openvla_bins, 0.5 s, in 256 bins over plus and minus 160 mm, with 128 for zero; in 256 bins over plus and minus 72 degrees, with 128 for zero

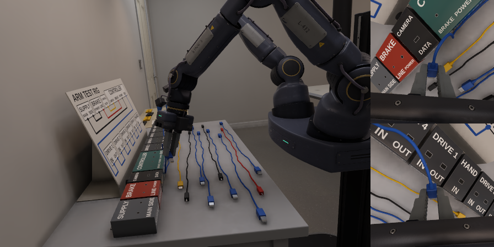R -62 -23 1165, -29 90 31, -67 -43 61, 15. L -49 87 734, -18 98 8, 76 9 65, 15. Base. Camera 371, -10 -96 -25

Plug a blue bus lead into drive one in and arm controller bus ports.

124 115 114 102 152 164 0 121 99 173 152 92 148 0 128 128 128
